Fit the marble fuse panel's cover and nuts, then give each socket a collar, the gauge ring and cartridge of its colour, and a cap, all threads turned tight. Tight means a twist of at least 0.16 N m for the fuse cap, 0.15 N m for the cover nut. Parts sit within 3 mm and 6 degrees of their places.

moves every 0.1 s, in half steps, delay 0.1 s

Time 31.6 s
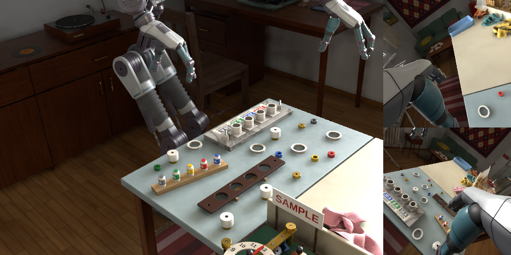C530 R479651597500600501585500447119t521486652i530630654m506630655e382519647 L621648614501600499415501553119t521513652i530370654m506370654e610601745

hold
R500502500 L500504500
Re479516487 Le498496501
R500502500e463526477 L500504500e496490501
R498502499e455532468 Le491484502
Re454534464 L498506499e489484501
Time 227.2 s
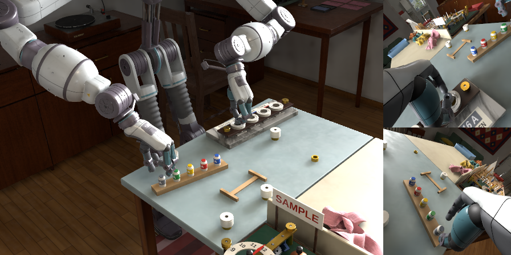C530 R468705537500600500590500456022t522529653i523587655m509554593e351602593 L534707610500600500460500591006t524462633i527425635m509445582e584662734

L499510502
L500510500
L498510499
L498510499
L500510500
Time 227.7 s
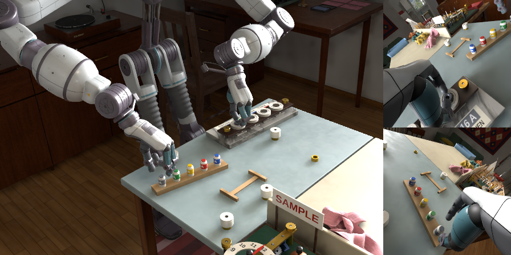C530 R468705537500600500590500456022t522529653i523587655m509554593e351602593 L534710610500600500459500591006t524462633i527425635m509445582e583663734

hold
hold
L500500500
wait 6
L499500502
hold
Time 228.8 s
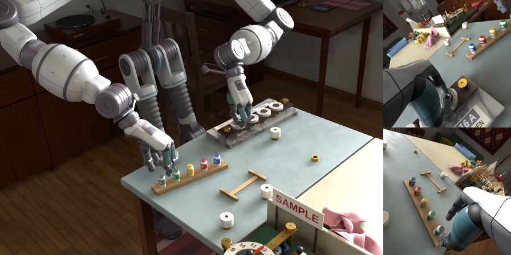C530 R468705538500600500590500456022t522529653i523587655m509554593e351602593 L534711610500600500460500591006t524462634i527425635m509445582e583664735

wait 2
Lt500498499i500502499
Lt500501500i500501500
Li500499500
Lt500501500
Lt500502500i500498500
Li500498500
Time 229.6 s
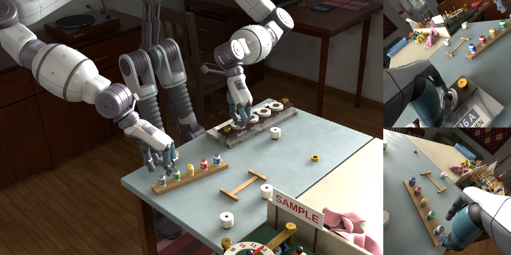C530 R468705537500600500590500456022t522529653i523587655m509554593e351602593 L534711610500600500460500591008t524463634i527425635m509445582e583664735

Lt500505500i499494500m500500501
Lt500508501i498490500m500501505
Lt500505500i499492500m500500507
Li499494500m500500508
Lt500499499m500500506
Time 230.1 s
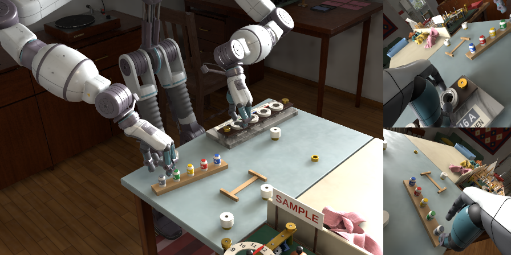C530 R468705537500600500590500456022t522529653i523587655m509554593e351602593 L534711610500600500460500591019t524470634i525415635m509446587e583664735

Li500498500m500500504
hold
Lm500500501
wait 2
R502514501 Li500501500
R503528503
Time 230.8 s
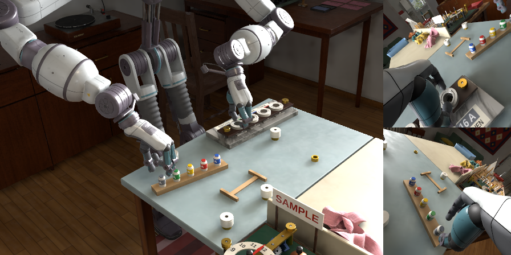C530 R468705537500600500590500456022t522529653i523587655m509554593e351602593 L534711610500600500460500591019t524469633i525413635m509446592e583664735

R502532501 Lm500500501
R500526500
R500520500
R499514502
hold
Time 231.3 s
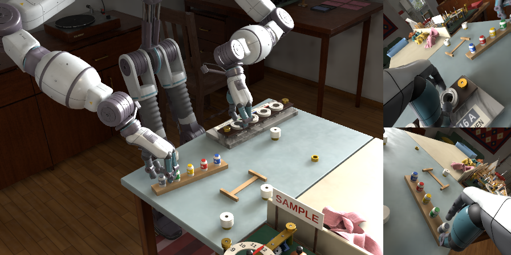C530 R468712538500600500590500456022t522529653i523587655m509554593e353607593 L534711610500600500460500591019t524469633i525414635m509446593e583664735

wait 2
Rt500503500i500497500
Rt500505500i500496500
Ri500496500
Rt499504500i500496500
Rt499504500i500496500
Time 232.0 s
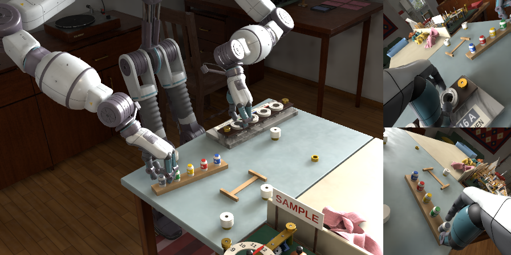C530 R468712538500600500590500456016t522533653i523584655m509554593e353607593 L534711610500600500460500591019t524469633i525414635m509446593e583664735

Rt500503500i501496500
Rt500504500i500496500
Rt500504500i500496500
Rt500504500i500496500
Rt500499500i500498500
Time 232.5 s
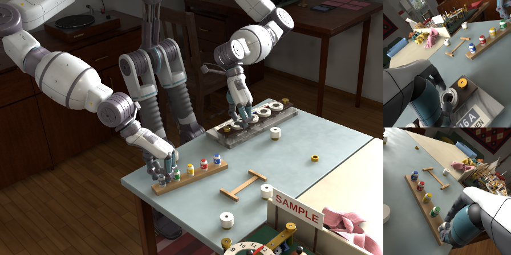C530 R468712538500600500590500456008t521538653i523579655m509554593e353607593 L534711610500600500460500591019t524469633i525414635m509446593e583664735

Rt500502499i500497499
Rt501506498i501494498m500500497
Rt501510498i501492498m500499496
Rt501509498
Rt501509498i501492498m500500496 L504492501
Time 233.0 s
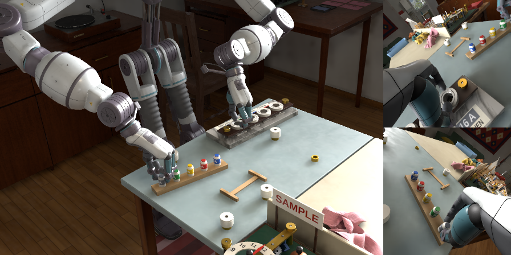C530 R468712538500600500590500456007t521539653i524577654m509554591e353607593 L534711610500600500460500591019t524469633i525414635m509446593e583664735

Rm500500496 L509476505
R500494500m500500496 L528466513
R500484500m500500496 L554468526
R502474501 L576474536e544464551
R502466501m500500496 L585478541e547458559
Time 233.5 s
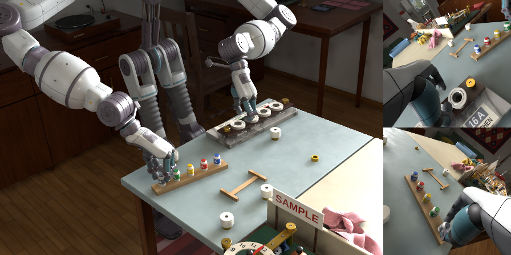C530 R468711538500600500590500456006t521539653i524577655m509554585e352606593 L540705613500600500459501591019t524469633i525414635m509446593e587661739

R506454505 L590480542
R516438515m500500497 L590480542
R532440534 L590480542
R549462558m500501498 L590480542e536452563
R563484574 L591482543
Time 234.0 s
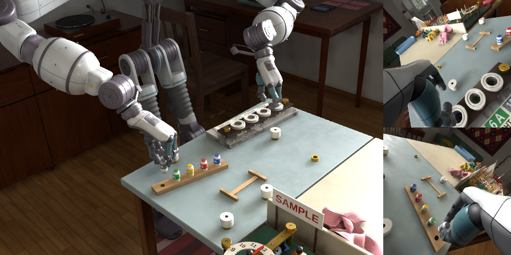C530 R471698541500600500590500456006t521539653i524577655m509554580e350600593 L563699624500600500459500591019t524469633i525414635m509446593e598650756

R571492578 L592480542
R572496576 L591480540
R568498578 L590480542
R568498578 L590480542e518448554
R569496580 L588480541
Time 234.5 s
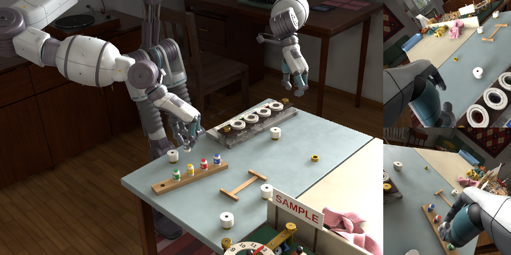C530 R489695562500600500590500455006t521539653i524577655m509555579e356611592 L588694635500600500460500591019t524469633i525414635m509446593e605638773

R571498578 L579482536
R568500578e553564494 L563490530
R568498578e558562495 L548490521
R569496577 L531492512501500498500
R569496577 L516494505
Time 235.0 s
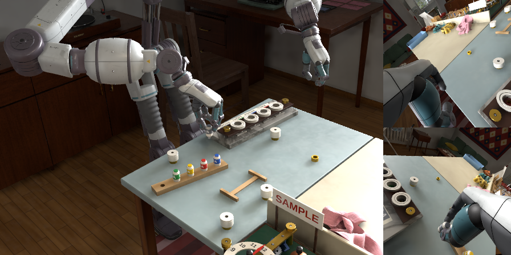C530 R508694583500600500590500456006t521539653i524577655m509555579e369628591 L607690644500600500460500591019t524469633i525414635m509446593e608627784

R569498580
R569498577 L502500501
R564498573
R555504563e568548509
R540510546
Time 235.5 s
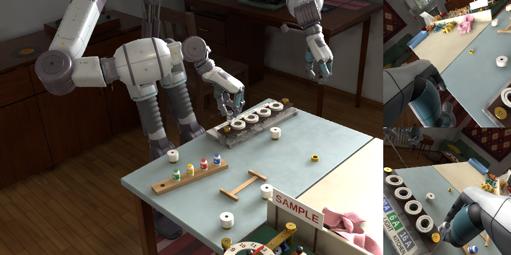C530 R526694604500600500590500456006t521539653i524577655m509555579e389647593 L609689645500600500460500591019t524469633i525414635m509446593e608626785

R524514527
R510516513
R500512503
hold
hold
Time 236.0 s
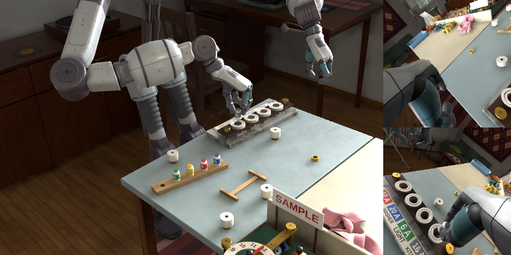C530 R532697611500600500590500456006t521539653i524577655m509555579e396653595 L609689645500600500460500591019t524469633i525414635m509446593e608627785

hold
hold
R500502500
R500504500
R499508502
R499510502
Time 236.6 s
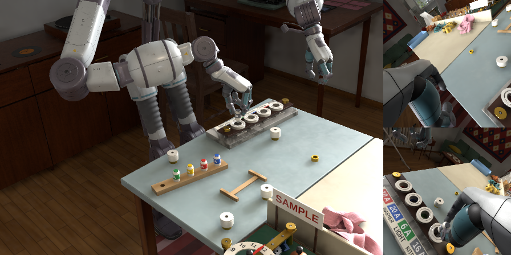C530 R532697611500600500590500456006t521539653i524577655m509555579e396653595 L609689645500600500460500591019t524469633i525414635m509446593e608627785

R500510500
R500510500
R500510500
R500510500
R500510500
